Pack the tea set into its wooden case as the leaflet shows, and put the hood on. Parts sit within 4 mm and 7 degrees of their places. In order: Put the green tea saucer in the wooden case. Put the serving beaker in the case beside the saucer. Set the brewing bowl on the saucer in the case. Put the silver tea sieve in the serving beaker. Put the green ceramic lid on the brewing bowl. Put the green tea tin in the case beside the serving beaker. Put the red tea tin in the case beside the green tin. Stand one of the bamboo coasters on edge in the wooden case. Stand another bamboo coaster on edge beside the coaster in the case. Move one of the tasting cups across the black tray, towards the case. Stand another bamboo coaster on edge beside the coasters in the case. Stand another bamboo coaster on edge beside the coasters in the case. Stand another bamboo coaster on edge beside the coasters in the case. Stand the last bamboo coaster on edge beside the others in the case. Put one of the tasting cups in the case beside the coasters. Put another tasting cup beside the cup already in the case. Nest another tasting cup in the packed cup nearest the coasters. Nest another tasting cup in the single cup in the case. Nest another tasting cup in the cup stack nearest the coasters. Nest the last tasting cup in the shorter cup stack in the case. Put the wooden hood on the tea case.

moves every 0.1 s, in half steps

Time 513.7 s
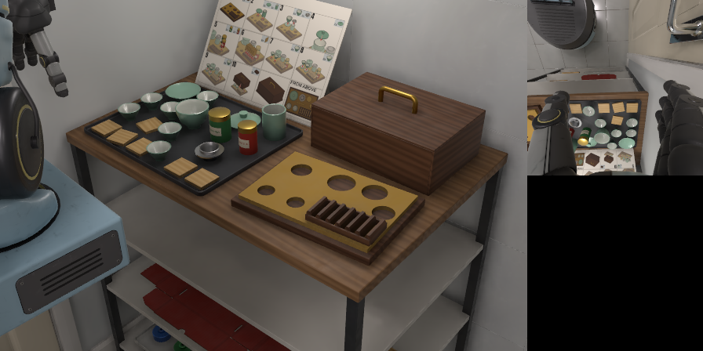C534 R378651565500600500431500572152t500408676i530590678m500590678r470590678e405502486

hold
B505500500
B517500500
B530500500
B533500500
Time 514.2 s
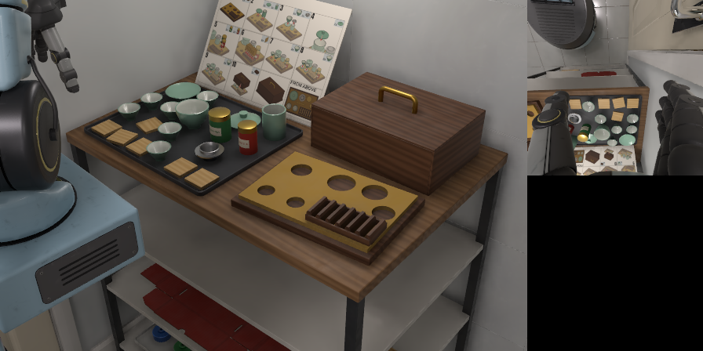C534 R384651571500600500431500572152t500408676i530590678m500590678r470590678e410502490

B525500500
hold
hold
hold
R502500500
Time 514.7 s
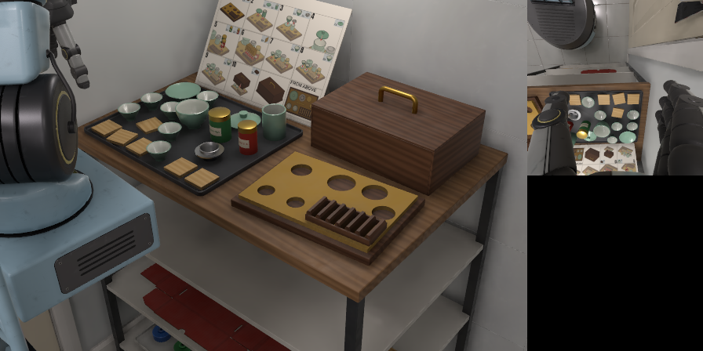C534 R387651574500600500431500572152t500408676i530590678m500590678r470590678e415502495

hold
hold
hold
hold
R514490518500502500500t500501500i500499500m500499500r500499500
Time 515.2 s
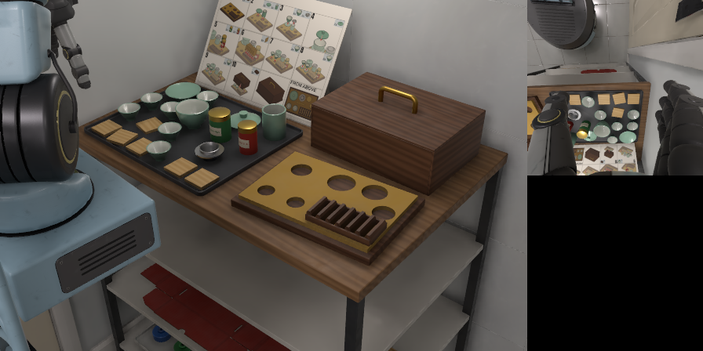C534 R387651574500600500431500572152t500408676i530590678m500590678r470590678e415502495

R527480540500504500500t500504500i500496500m500496500r500496500
R546482567500506500500t500507500i500493500m500493500r500493500
R557492584500508500500t500510500i500491500m500491500r500491500
R562500593500510500500t500510499i500490499m500490499r500490499
R564500595502510500500t500509499i500489499m500489499r500489499
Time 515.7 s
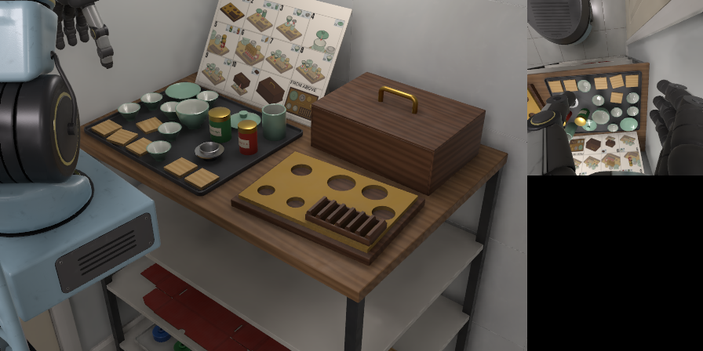C534 R400648594500600499436501577134t500420676i530577678m500577678r470577678e420507503

R564500593502510500500t500507500i500490500m500489500r500489500
R564498593502510500500t500506500i500490500m500490500r500490500
R562502593502512500500t500506500i500494500m500494500r500494500
R562504593504512501500t500507500i500495500m500495500r500495500
R563508591504512501500t500508499i500497500m500497500r500497500
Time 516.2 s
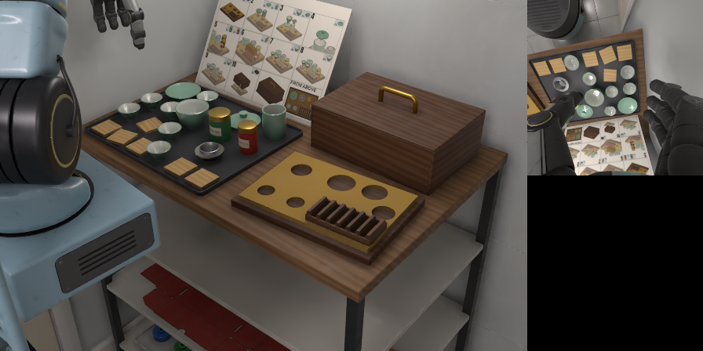C534 R416649619499600500444499583113t500429676i530566678m500565678r470565678e426520517

R563514591502512500500t500503500i500495500m500496500r500496500
R561526589502512500500t500498500i500499500m500499500r500499500
R557540586502510500500t500499500i500499500
R554554580504510501500t500501500m500499500r500499500
R551566575504512499500t500511500i500495500m500495500r500495500
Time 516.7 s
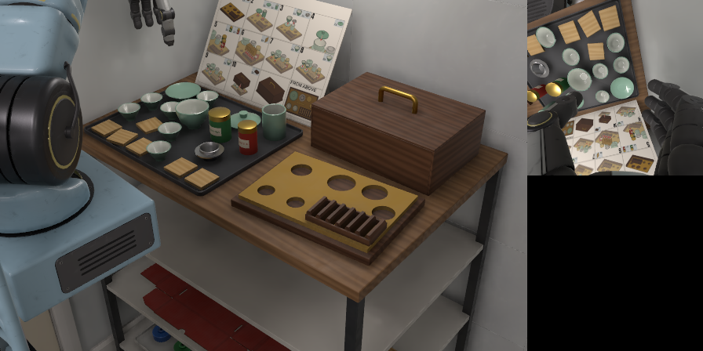C534 R431658641499600501453499588109t500431676i530563678m500563678r470563678e432541532

R542580564502512498500t500504500i500501500m500500501r500500501
R533592553502510500500i500501500m500501500r500501500
R525602538504508501500
R520606529504510499500
R512602518504508499500
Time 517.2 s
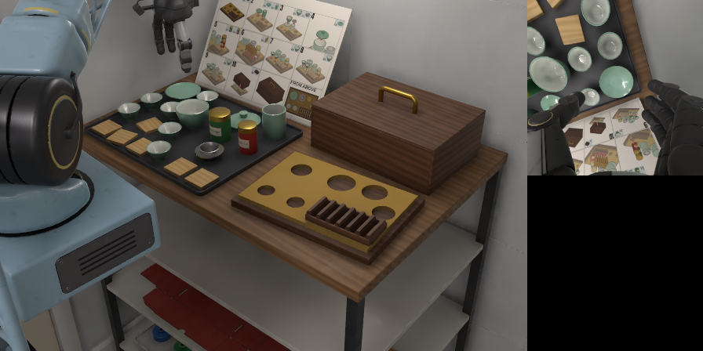C534 R439683653499600501462499593105t500435676i530563678m500563678r470563678e435567544

R505596511504506501500
R501578504502506500500
R500558502
R498530502
hold
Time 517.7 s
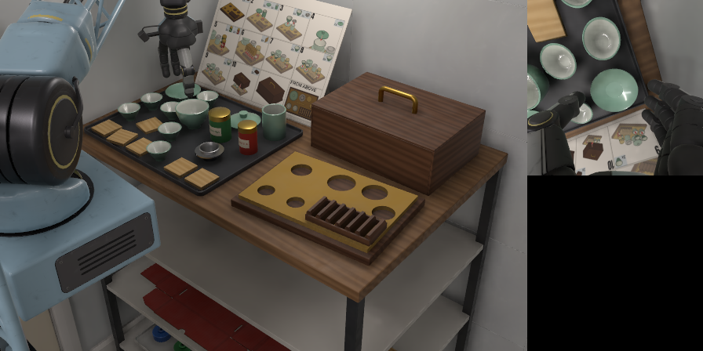C534 R439699654499600502465498594105t500435676i530563678m500563678r470563678e435581548

R500500498
hold
hold
hold
R498512498502500500500
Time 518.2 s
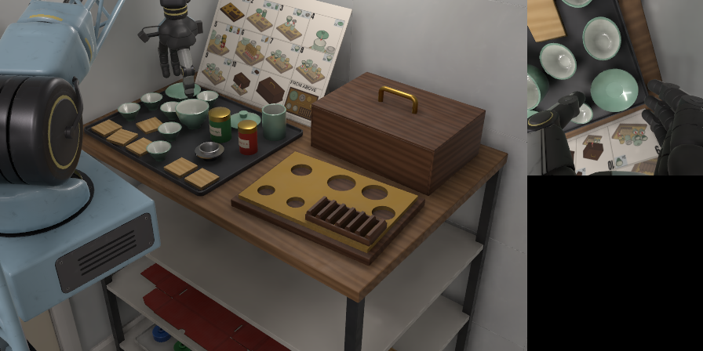C534 R439699654499600502465498594105t500435676i530563678m500563678r470563678e435580548

R496528497502502500500
R496534499
R498528500
R500514500
hold
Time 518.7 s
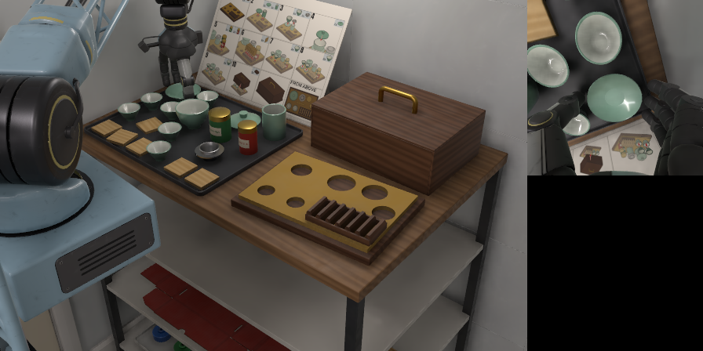C534 R438705654499600503466497594105t500435676i530563678m500563678r470563678e435584548

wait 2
Rt500503500i500496500m500496500r500496500
Rt500506500i500493500m500493500r500493500
Rt500510500i500495500m500495500r500495500
Ri500495500m500495500r500495500
Rt500501500i500495500m500495500r500495500
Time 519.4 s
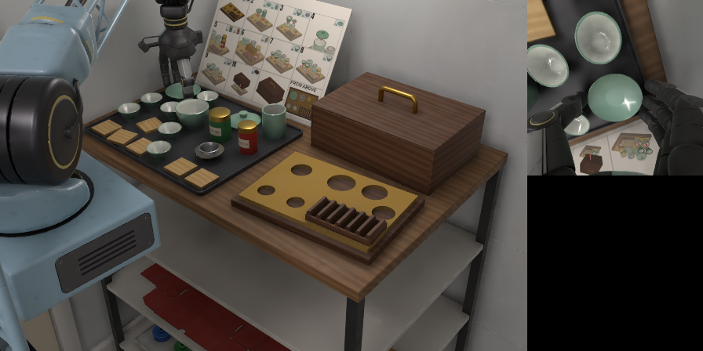C534 R438705654499600503466497594093t500442676i530557678m500558678r470557678e435584548

Rt500496500i500499500m500498500r500499500
Rt500499500i500499500m500497500r500499500
Rt500504500i500499500m500497500r500499500
R500488498
R500466498t500507500i500495500m500494500r500495500
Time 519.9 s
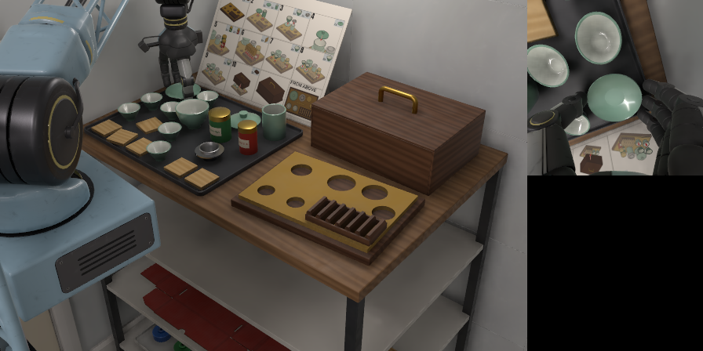C534 R438705654499600503466497594093t500441676i530554678m500557678r470554678e435583548

R508438489m500493500
R520416474500498500500i500496500m500492500r500496500
R537416452t500506500i500497500m500491500r500497500e516396468
R551432432
R559456419t500507500i500498500m500491500r500498500
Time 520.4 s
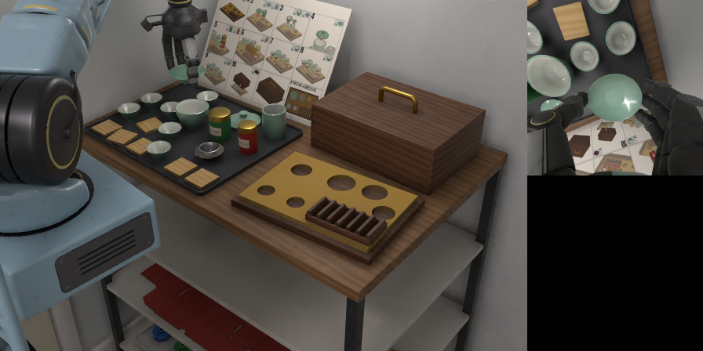C534 R445687645499600504465496594091t500442676i530549678m500556678r470549678e439561542

R564474412
R566486410498498500500
R566492410
R566496410
R566498410t500506500
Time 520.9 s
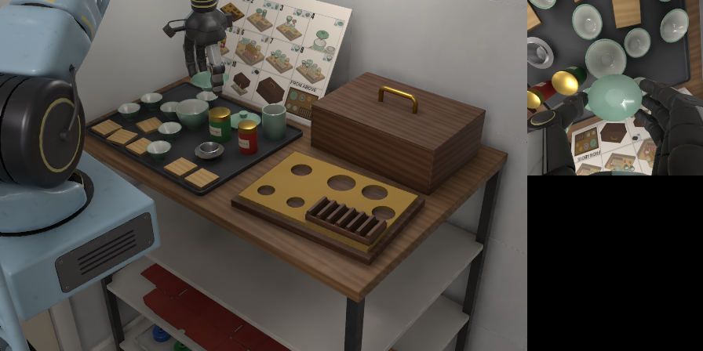C534 R462684622499600504464496593091t500442676i530549678m500556678r470549678e449542530

R566500410498498500500
R564500410
R564498410
R564498410
R566498410498498502500
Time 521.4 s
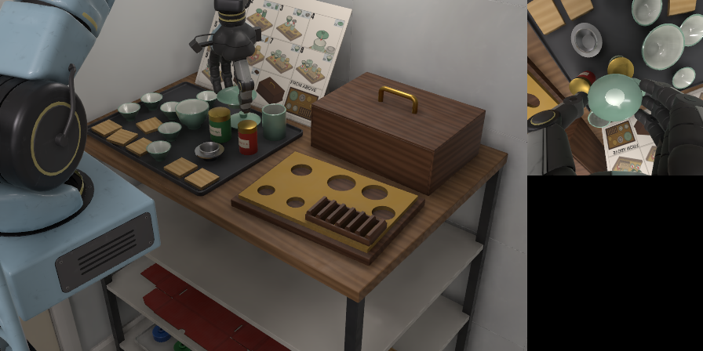C534 R480683599499600504463496593091t500442676i530549678m500556678r470549678e460531518

R566500410
R566500410498498500500
R564498412
R564498412
R566500410
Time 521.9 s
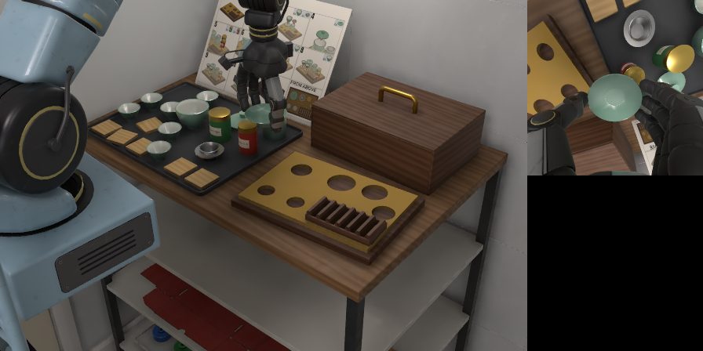C534 R497683576499600503461497592091t500442676i530549678m500556678r470549678e472524506

R566506410
R564514414498498500500e539494461
R556532425e540508475
R542552439e540524491
R527560461e535532507
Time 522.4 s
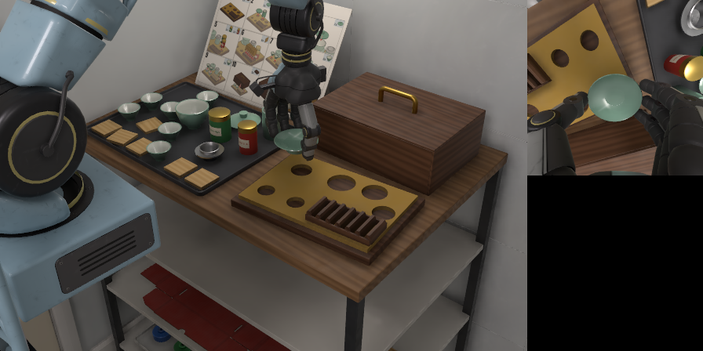C534 R513690556499600502460497592091t500442676i530549678m500556678r470549678e483524497

R513554481e524532515
R505534495500500500500e512522516
R500516500
hold
hold
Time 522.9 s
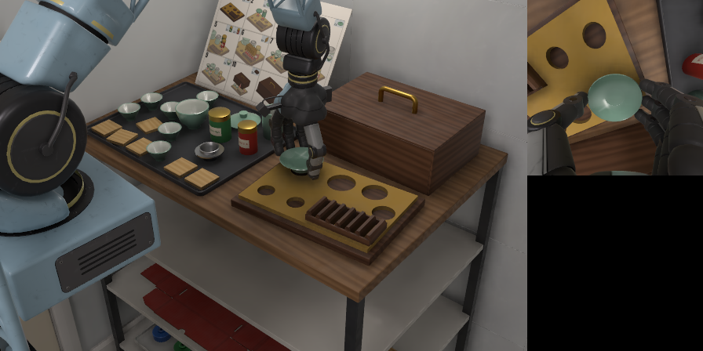C534 R515698554499600502460497592091t500442676i530549678m500556678r470549678e486529500

hold
R500506500
R500514500
R500518500
R500516500
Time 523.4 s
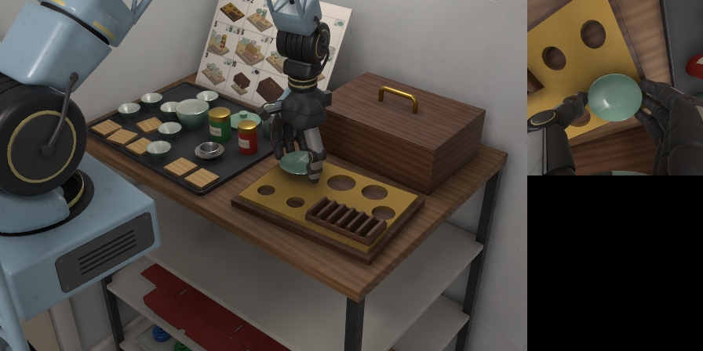C534 R515701554499600502460498592091t500442676i530549678m500556678r470549678e487531501

R500508500
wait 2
R500500500
Rt500504500m500493500
Rt500501500i500499500m500498500
Rt500499500i500501500m500501500r500501500
hold
Rt500499500i500502500m500501500r500502500
Rt500499500i500502500m500501500r500502500
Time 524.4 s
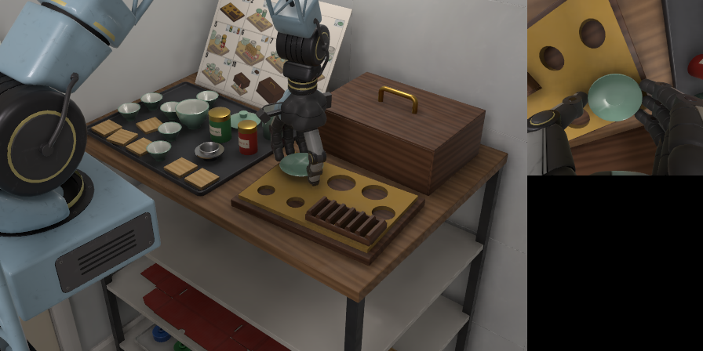C534 R515702554499600502460498592094t500441676i530550678m500558678r470549678e487532502

Rt500497500i500504500m500503500r500504500
Rt500492500i500509500m500506500r500509500
Ri500510500m500505500r500511500
Rt500496500i500508500m500502500r500508500
Rt500500499m500499500
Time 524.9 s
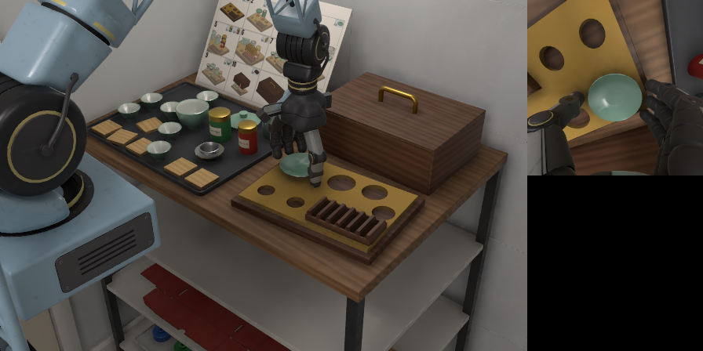C534 R515702554499600502460498592106t500434676i530560678m500563678r470560678e487532502

Rt500502500
hold
Rt500501500
R500496500
R500486500
R500476500
R500476500
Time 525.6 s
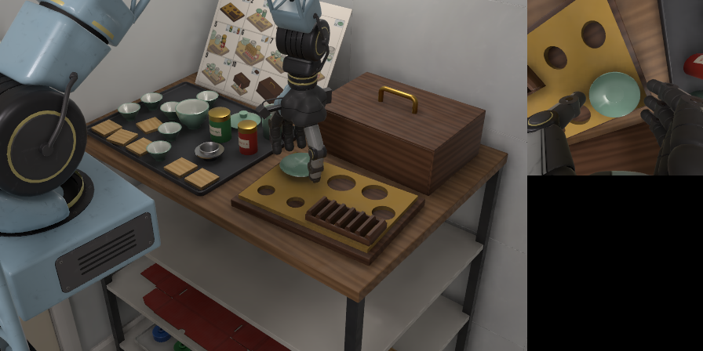C534 R515698554499600502460497592103t500436676i530561678m500562678r470561678e487530501

R500482500
R500490500
hold
hold
hold
R499476504t500501500i500498500m500498500r500498500
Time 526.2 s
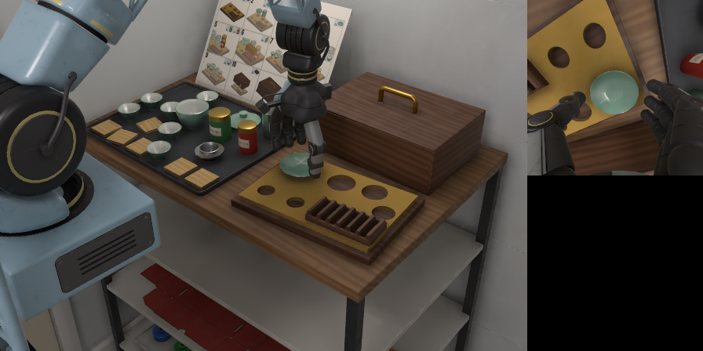C534 R515697554499600502460497592103t500436676i530561678m500562678r470561678e486528499

R496452512t500505500i500495500m500495500r500495500
R489438535502502500500t500508500i500491500m500492500r500491500
R482442560t500511500i500489500m500489500r500489500
R477456582500502500500t500509500i500489500m500489500r500489500
R472474591500502500500t500507500i500495500m500495500r500495500
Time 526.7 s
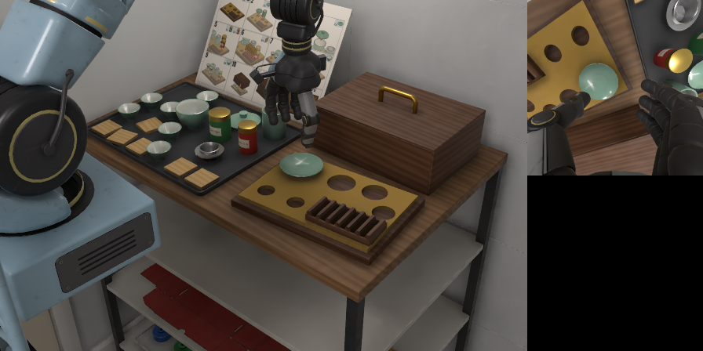C534 R511684565499600503461497592082t500446676i530550678m500551678r470550678e480523499

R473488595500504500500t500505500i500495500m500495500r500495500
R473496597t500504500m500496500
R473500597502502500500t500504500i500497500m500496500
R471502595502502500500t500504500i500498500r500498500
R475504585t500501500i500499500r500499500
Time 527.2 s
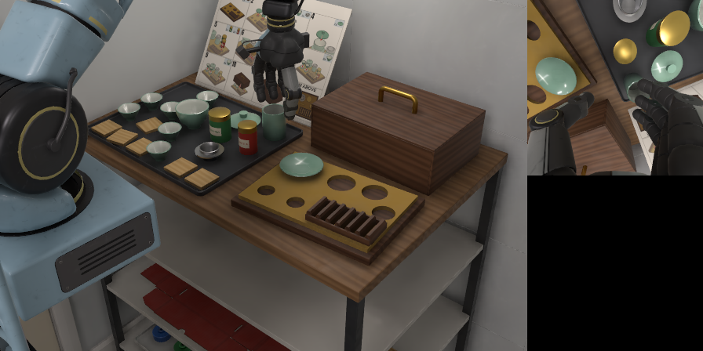C534 R503682590498600503464497593070t500452676i530545678m500545678r470545678e474531511

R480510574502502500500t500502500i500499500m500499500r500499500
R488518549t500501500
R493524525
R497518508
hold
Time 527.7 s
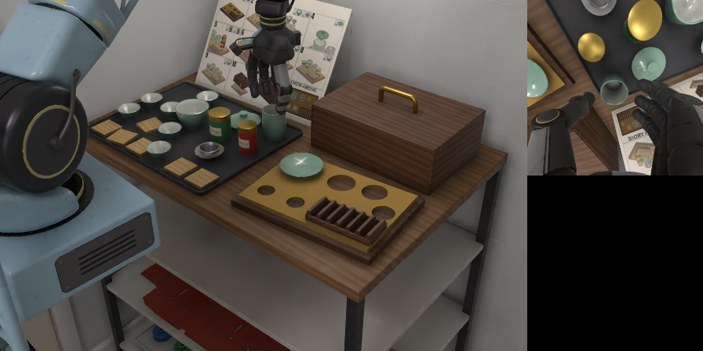C534 R500686602498600503465496594069t500453676i530545678m500545678r470544678e472539518

hold
hold
hold
R494484499500496500500
R484472500500490500500
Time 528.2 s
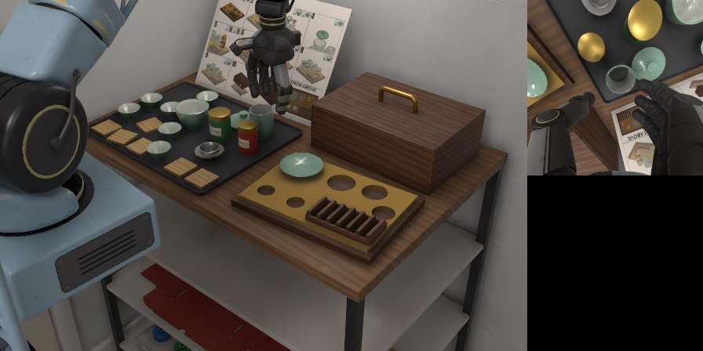C534 R499686602498600504464496593069t500453676i530544678m500545678r470544678e472538518

R468478500500486500500
R458500500500484500500
R466518501500488500500
R486524500500494500500
R498516500
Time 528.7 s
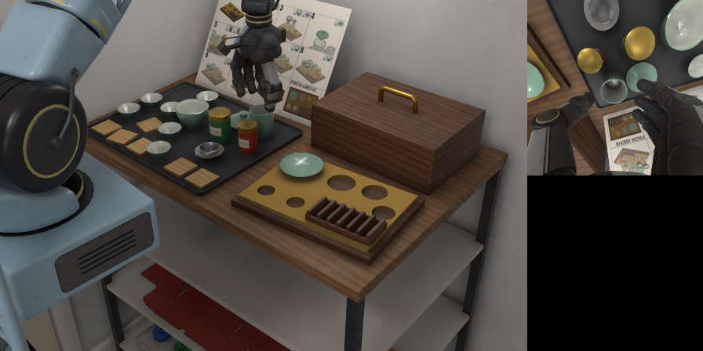C534 R492686602498600504454496589069t500453676i530544678m500545678r470544678e470537518

hold
hold
hold
R500514498
R500528498
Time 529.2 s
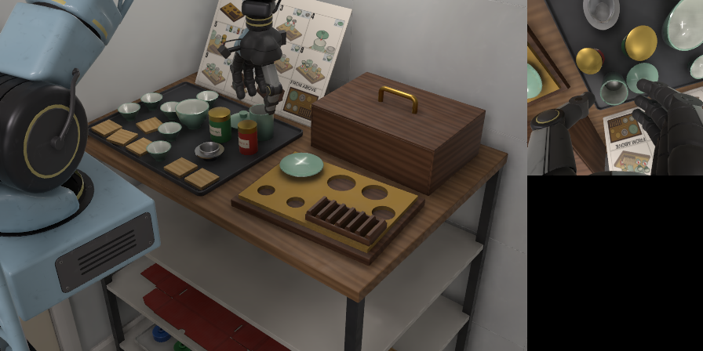C534 R492686602498600504454496589069t500453676i530544678m500545678r470544678e470538519

R500536500
R500534502
R500532500
R500526498
R500514498
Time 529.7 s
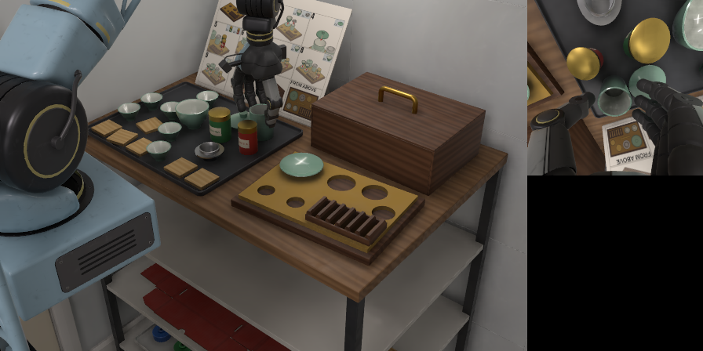C534 R492696602498600503454496589069t500453676i530544678m500545678r470544678e471543522

hold
R500500500
hold
Rt500502500i500498500m500498500r500498500
Rt500505500i500495500m500495500r500495500
Rt500509500i500491500m500492500r500491500
Rt500505500i500495500m500495500r500495500
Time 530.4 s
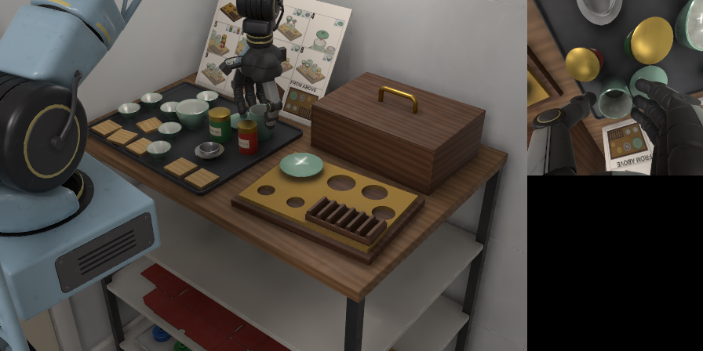C534 R492697602498600504454496589061t500457676i530540678m500541678r470540678e471543522

Rt500505500i500495500m500495500r500495500
Rt500501500i500499500m500499500r500499500
Rt500506499i500497500m500497500r500497500
Rt500510498i500496499m500495499r500496499
R500496500t500512497i500494499m500493499r500494499
R500476500i500496499r500496499
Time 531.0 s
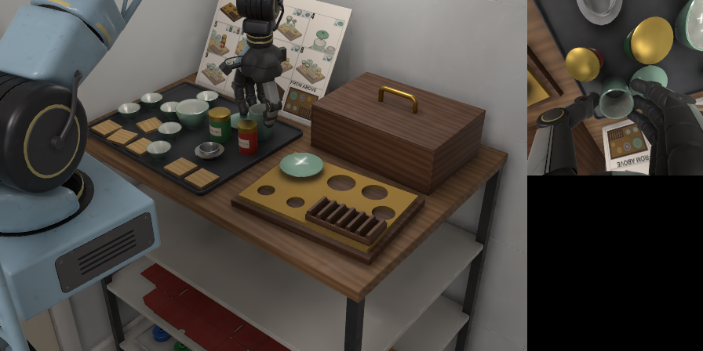C534 R492696602498600504454496589053t500463676i530533678m500539678r470533678e471543522

R503452494t500511498i500495499m500489498r500495499
R518430474t500509499m500488498e492450467
R533424450t500507499i500498500m500489498r500498500e500440452
R548442430498502500500t500505499m500490498e518444444
R557464417t500504499i500502500m500491498r500502500e530456443
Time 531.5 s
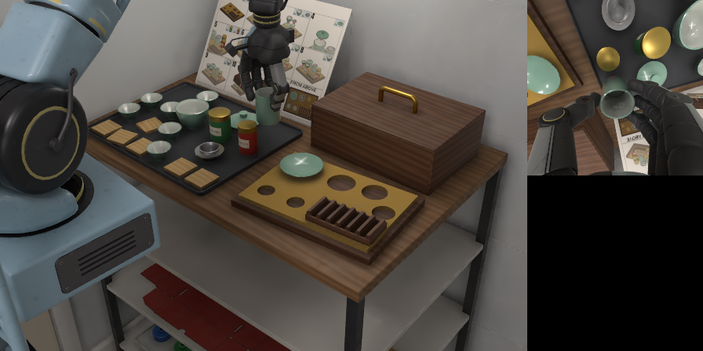C534 R497682595498600504454496589052t500465676i530529677m500540679r470529677e472531512

R562486409500502502500t500503500i500502501m500492499r500502501e535466446
R565494406500502502500t500502500i500503501r500503501e535474446
R565498406m500493499e535478448
R563498407498502500500e535480448
R563498407e535480448
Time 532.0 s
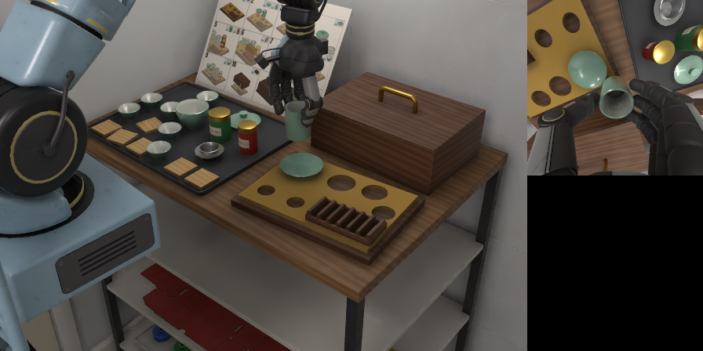C534 R514679572498600504456496589053t500463676i530532678m500539679r470532678e481523498

R563500407500502500500
R563502407500504500500
R562506409t500503499
R555518419
R545534433
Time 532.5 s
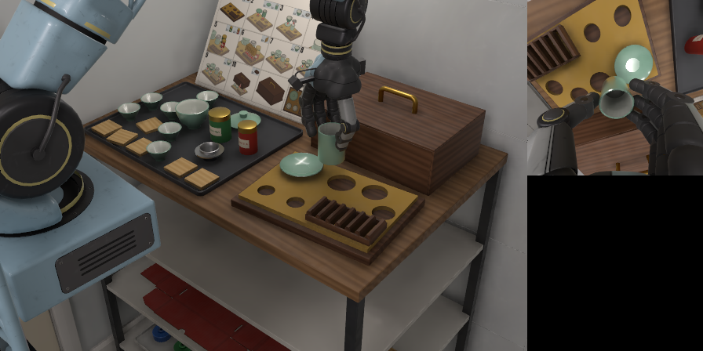C534 R532681546498600504458496590053t500462676i530532678m500539679r470532678e491521485

R527542461498502500500t500504499m500492499
R510540485t500505499
R501524496i500499500r500499500
R500508498500500500500
hold
